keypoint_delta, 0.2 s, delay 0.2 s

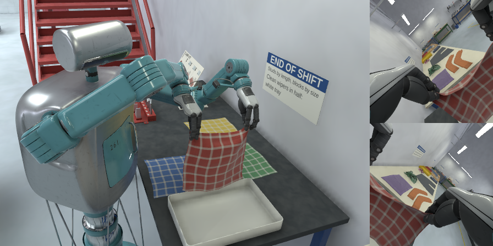R 42 502 811, 8 97 -24, 32 -26 -91, 0, tips 16 39 125, 21 50 126, 4 48 126. L 232 502 878, 9 97 -23, -32 25 91, 0, tips 16 -39 125, 24 -48 125, 4 -47 126. Base. Camera 834, 1 49 87, 100 -2 0

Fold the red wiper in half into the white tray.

R498499503501501498501500499t500519493i499488495m501495497 L498499503501500499501500499t501482493i496510496m501505497 B499501501
